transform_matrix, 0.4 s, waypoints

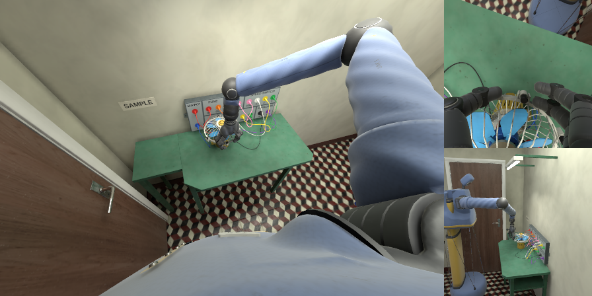R 674 -185 152, 0 0 -100, -29 96 0, 56, tips 0 -40 164, 15 38 166, -15 38 166. Base. Head -12 53. Camera 130 -23 855, 59 -13 -80, -22 -98 0
matrix: -0.957 -0.289 -0.001 0.674 -0.289 0.957 0.003 -0.185 0.000 0.003 -1.000 0.152; gripper: 0.056; thumb: 0.000 -0.040 0.164; index: 0.015 0.038 0.166; middle: -0.015 0.038 0.166
base: 0.000 0.000 0.000
head: -0.218 0.918

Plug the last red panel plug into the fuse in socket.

matrix: -0.957 -0.290 0.000 0.652 -0.290 0.957 0.003 -0.191 -0.001 0.003 -1.000 0.161; gripper: 0.077; thumb: 0.000 -0.051 0.178; index: 0.015 0.048 0.178; middle: -0.015 0.048 0.180
